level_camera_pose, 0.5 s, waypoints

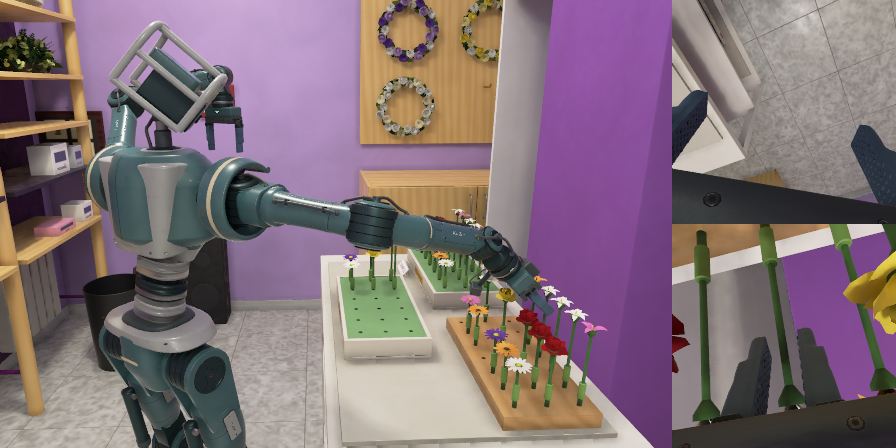R 461 470 1016, 70 71 2, -3 0 100, 22. L -339 174 1526, 0 100 0, -83 0 56, 110. Base. Camera 639, 0 26 96, 100 0 0
R615618504570571502497500600022 L415544631500600500417500556110 B500500500

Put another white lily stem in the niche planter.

R616619504570571502497500600000
